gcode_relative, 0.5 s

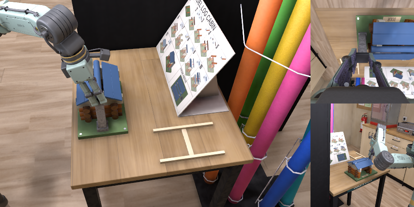R 567 78 170, 26 -4 -96, 12 99 -1, 30. Base. Camera 536 -541 773, 22 65 -73, 96 -29 3

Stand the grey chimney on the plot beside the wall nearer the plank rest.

G91 G1 X-0.4 Y0.0 Z-9.9 A0.0 B0.0 C0.0 S40.6
